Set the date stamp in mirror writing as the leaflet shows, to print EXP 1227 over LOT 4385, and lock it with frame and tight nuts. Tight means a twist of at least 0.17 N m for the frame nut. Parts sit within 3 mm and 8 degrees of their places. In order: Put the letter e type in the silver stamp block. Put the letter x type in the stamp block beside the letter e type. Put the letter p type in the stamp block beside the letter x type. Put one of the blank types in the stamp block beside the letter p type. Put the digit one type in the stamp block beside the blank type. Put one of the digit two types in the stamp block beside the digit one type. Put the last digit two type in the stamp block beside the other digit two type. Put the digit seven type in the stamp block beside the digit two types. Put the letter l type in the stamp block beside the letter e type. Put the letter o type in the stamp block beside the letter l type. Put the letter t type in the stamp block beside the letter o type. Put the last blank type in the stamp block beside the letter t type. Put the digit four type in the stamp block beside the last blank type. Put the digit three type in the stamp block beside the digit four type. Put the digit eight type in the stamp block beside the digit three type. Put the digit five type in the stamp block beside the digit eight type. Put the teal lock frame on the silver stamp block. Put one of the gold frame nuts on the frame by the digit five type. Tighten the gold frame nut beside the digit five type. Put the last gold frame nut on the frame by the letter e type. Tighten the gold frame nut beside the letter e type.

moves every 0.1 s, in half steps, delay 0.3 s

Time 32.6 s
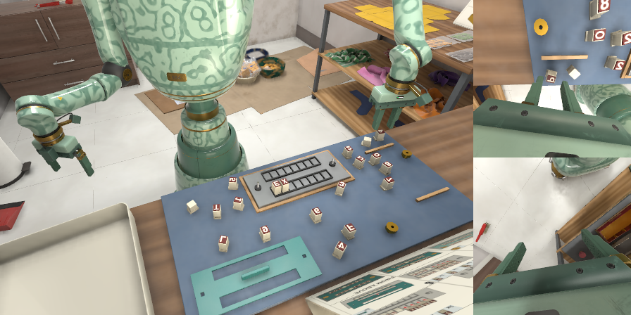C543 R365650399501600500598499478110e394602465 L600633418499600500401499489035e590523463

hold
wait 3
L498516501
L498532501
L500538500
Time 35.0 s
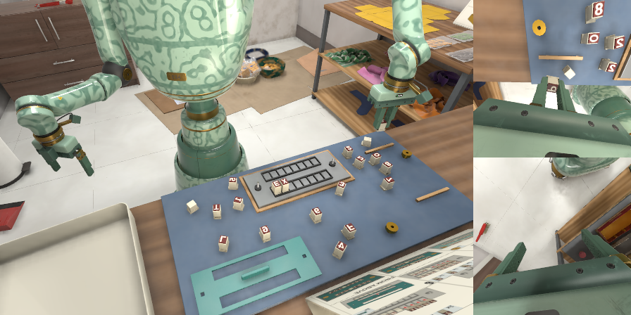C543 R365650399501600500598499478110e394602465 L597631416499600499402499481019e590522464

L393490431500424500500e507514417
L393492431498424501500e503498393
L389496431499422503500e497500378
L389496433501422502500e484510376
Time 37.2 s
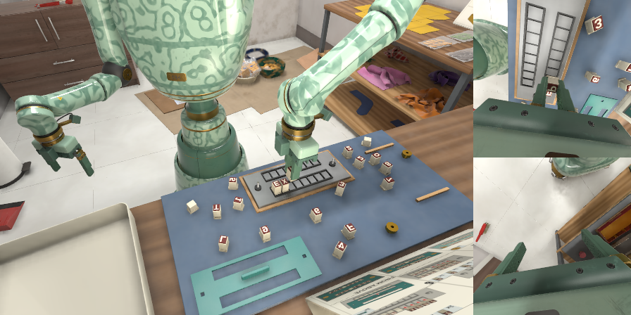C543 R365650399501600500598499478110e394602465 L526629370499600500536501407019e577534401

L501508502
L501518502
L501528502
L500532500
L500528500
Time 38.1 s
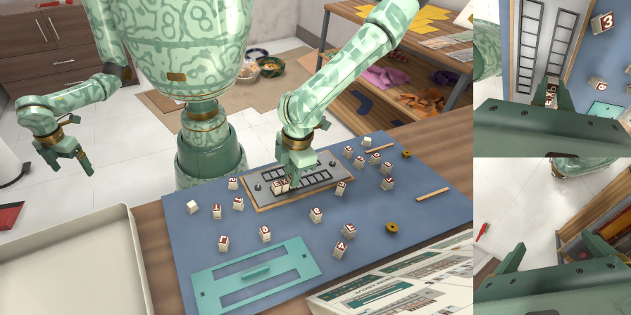C543 R365650399501600500598499478110e394602465 L526637370500600501536501407019e575537399

hold
hold
hold
hold
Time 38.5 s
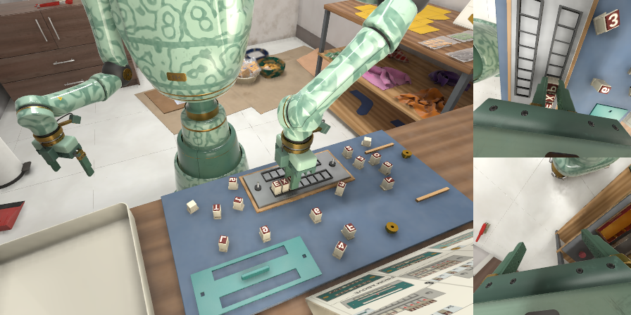C543 R365650399501600500598499478110e394602465 L526639370500600500536501407019e575539399

L497498499
hold
hold
L497498499501500502510
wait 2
L501500502
L501494502
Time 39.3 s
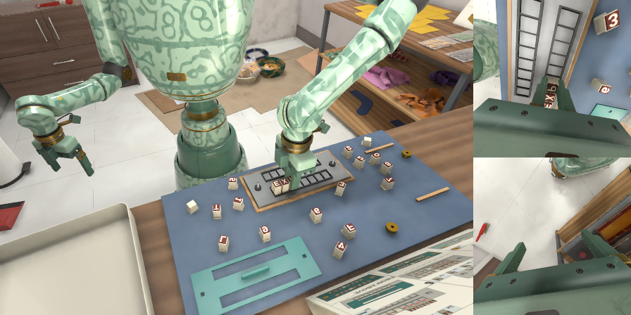C543 R365650399501600500598499478110e394602465 L526639370499600501536501407029e574539398

L501482502
L500470500
L500464500e508480506
L494466500500504500500
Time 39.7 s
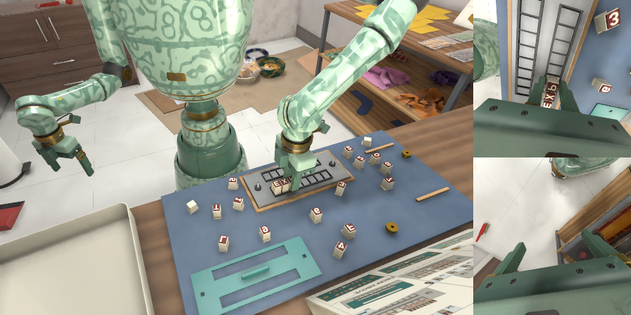C543 R365650399501600500598499478110e394602465 L526638370499600501536501407029e575539399

L480478497500512500500
L454486491500526500503
L422490483500542500500
L402494479499554498500
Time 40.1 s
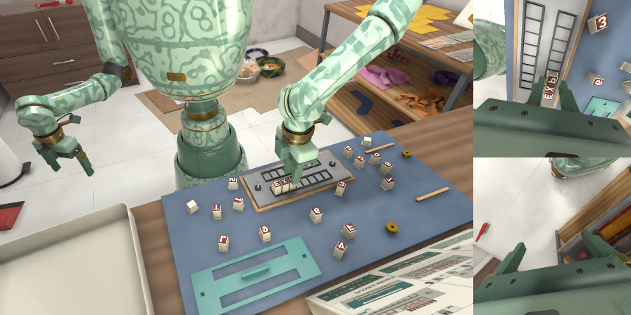C543 R365650399501600500598499478110e394602465 L525631370499600501535501406029e576535400

L393496478500560500500e417502425
L391496479500562500500
L393500478500560500500
L391502479500560500503
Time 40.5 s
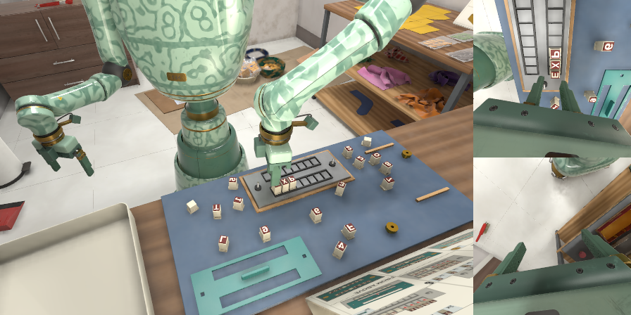C543 R365650399501600500598499478110e394602465 L511630367499600501507501400032e567536390

L391504479500560500500
L393506480499560503500
L398510481499558503500
L414512484498548501500
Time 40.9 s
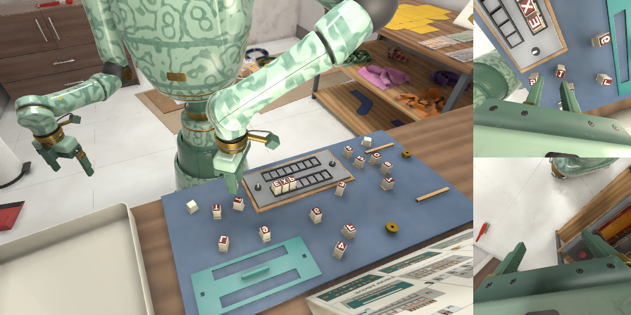C543 R365650399501600500598500478110e394602465 L488630362500600502463501407035e547537376

L441512489500534500500
L468508494500518500500
L489504498499506503500
hold
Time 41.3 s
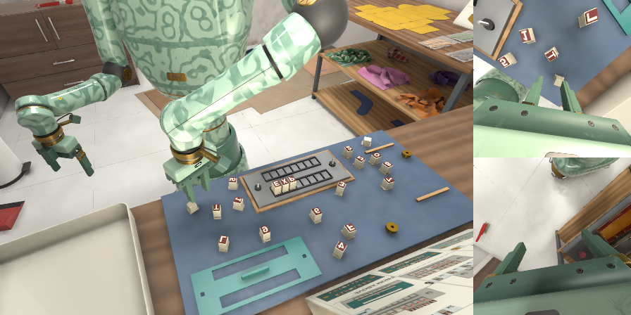C543 R365650399501600500598499478110e394602465 L467632357500600501429501430035e527539370

hold
hold
L500516500
L500532500
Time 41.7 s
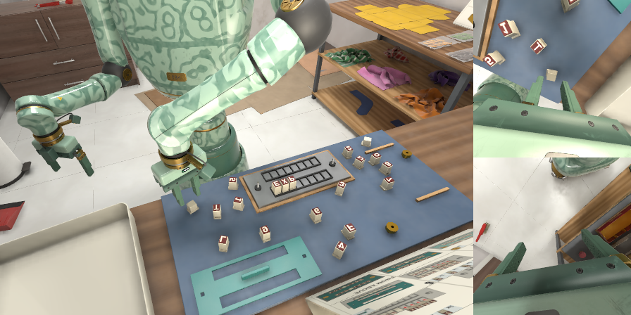C543 R365650399501600500598499478110e394602465 L463633356499600501423500436035e522541370

L501538502e484520503
L500534500
L500522500
L501510502500500500477
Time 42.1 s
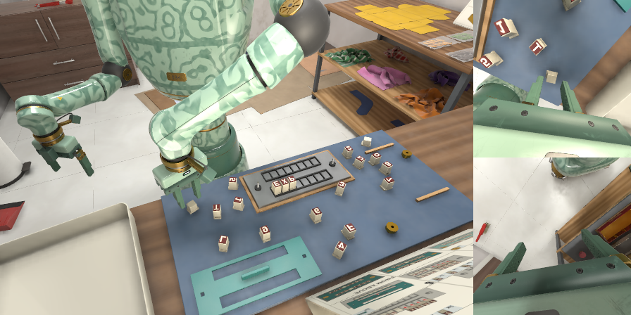C543 R365650399501600500598499478110e394602465 L463637356499600501423500436035e522543370

hold
hold
hold
L500496500
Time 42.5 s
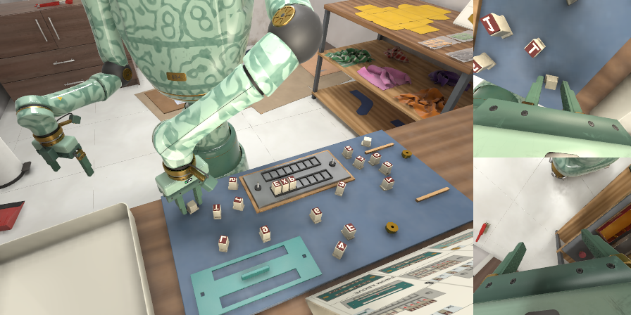C543 R365650399501600500598499478110e394602465 L463642356499600501423500436033e520546371

L500486500500500500492
L500472500
L500458500
L503450501500502500500
L517460505500512500500
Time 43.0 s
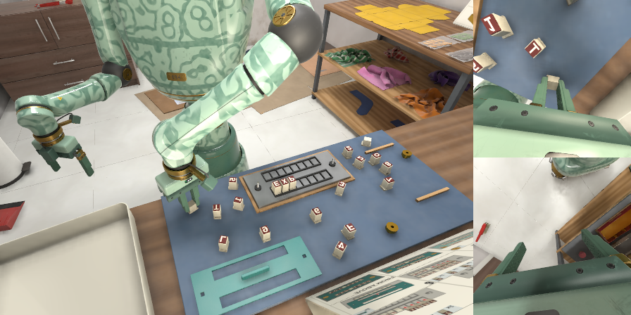C543 R365651399501600500598499478110e394602465 L463641356499600501423500436019e520545371

L535474509500528500500
L567482515500552500500
L596482519501574497500
L612484524502588499500
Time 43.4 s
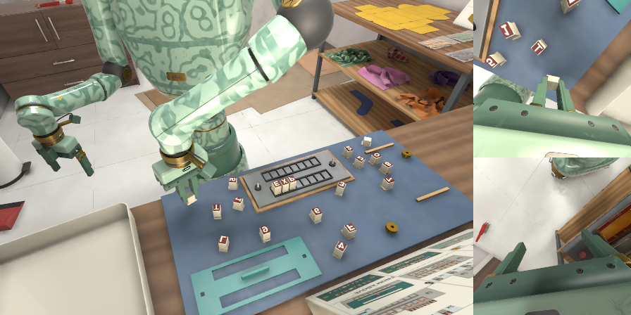C543 R365651399501600500598499478110e394602465 L464632357499600501421500439019e524539370

L616488527502592499500e600472533
L616492527502592499500e607488545
L619496526499594498500e610500559
L619498526500594500500e608506572
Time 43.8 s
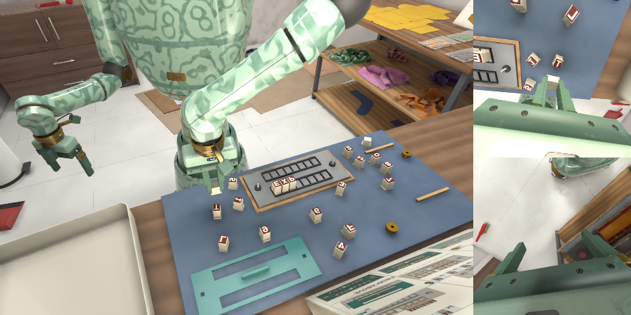C543 R365651399501600500598499478110e394602465 L482628361499600501401499484019e539531372

L615498525500592500500e601508581
L613502526500590500500e590508587
L606506524499586498500e573504582
L578510517499564498500e547504560
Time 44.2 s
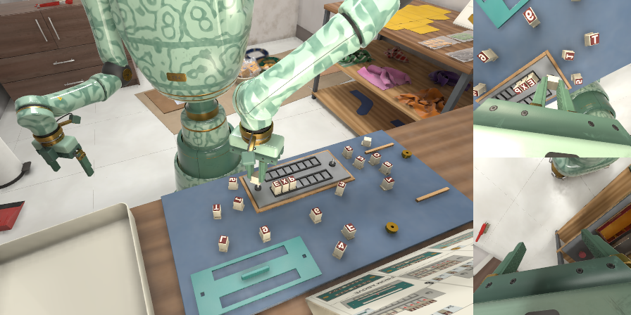C543 R365650399501600500598499478110e394602465 L507627367499600501414499550019e563530385

L549512512502542499500
L523508505502520499500
hold
hold
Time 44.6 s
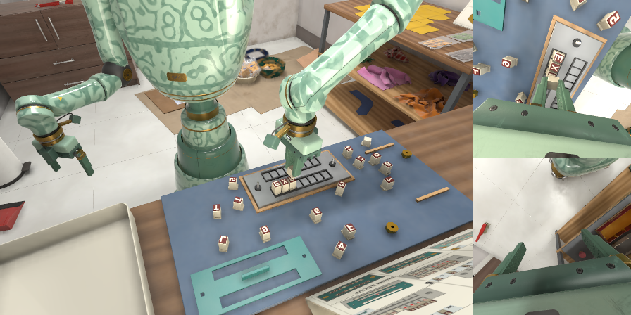C543 R365650399501600500598499478110e394602465 L528628372499600500456499590019e578531402

hold
L501508502
L503518501
L503528501
L500532500
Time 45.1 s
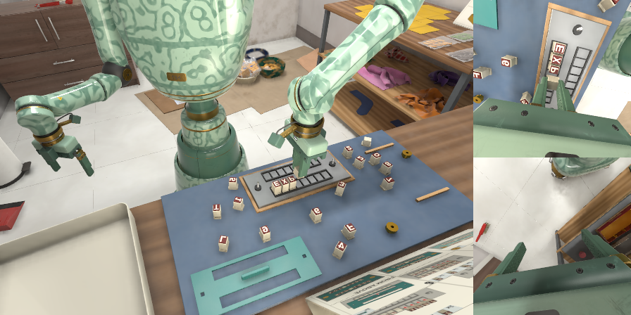C543 R365650399501600500598499478110e394602465 L531629372499600501464499593019e579531403

L498530501
L498522501
L500514500
L500508500
